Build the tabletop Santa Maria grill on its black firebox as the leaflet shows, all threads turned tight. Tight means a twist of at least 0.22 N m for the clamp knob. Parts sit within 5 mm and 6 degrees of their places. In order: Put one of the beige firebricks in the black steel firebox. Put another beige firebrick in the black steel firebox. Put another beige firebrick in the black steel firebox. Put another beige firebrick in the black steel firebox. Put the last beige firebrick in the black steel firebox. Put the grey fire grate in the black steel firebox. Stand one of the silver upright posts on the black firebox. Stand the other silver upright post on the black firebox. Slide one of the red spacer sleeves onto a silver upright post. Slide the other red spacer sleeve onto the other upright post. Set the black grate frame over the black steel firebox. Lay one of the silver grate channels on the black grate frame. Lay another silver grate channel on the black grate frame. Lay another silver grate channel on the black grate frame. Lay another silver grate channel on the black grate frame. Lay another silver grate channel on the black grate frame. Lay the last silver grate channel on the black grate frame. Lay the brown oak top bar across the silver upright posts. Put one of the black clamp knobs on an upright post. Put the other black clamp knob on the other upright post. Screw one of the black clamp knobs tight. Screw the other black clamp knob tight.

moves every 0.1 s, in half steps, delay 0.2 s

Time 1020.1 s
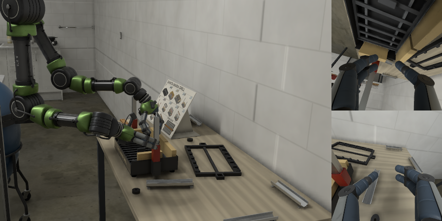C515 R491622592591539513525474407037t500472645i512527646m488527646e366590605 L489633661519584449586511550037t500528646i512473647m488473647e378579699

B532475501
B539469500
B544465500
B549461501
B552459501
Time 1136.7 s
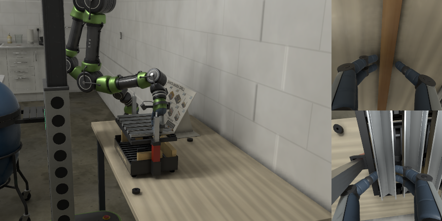C515 R494627646495600505469494595031t500475645i512523646m488523645e412580691 L451671791498600499593502536033t500524644i512475645m488474645e359576794

Rt500524491i500479492m500481493 Lt500500502i500502501m500502501
Rt500508498i500492498m500493498 Lt500497501i500505500m500505500
Rt500499500i500501500m500501500 L498504501i500506500
Rt500498500i500502500m500502500 Lt500495500i500506500m500506500
Rt500498500i500504500m500504500 Lt500499500i500501500m500501500
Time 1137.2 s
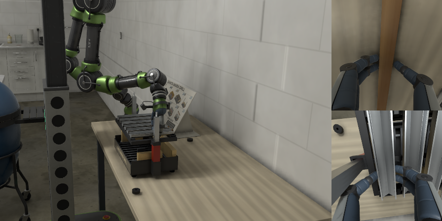C515 R494627646495600505469494595032t500474645i512523646m488523645e412580691 L452671791498600500593502536031t500524645i512475647m488476647e360577794

Lt500487496i500510497m500510497
Rt500499500 Lt500474488i500519492m500519492
Ri500504501m500504501 Lt500466481i500526488m500526488
Rm500504501 Lt500468483
R497504504i500504501 Li500526489m500526489
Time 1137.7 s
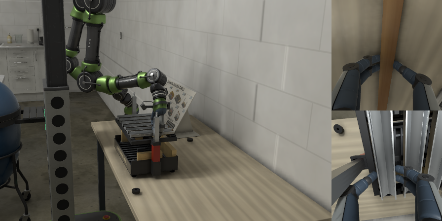C515 R494627646495600505469494595037t500471645i512525646m488525645e412580691 L452672791499600500593501536024t500521645i512479646m488479646e360577794

Ri500505501m500505502
hold
Rm500506502
Ri500505501m500506501
hold
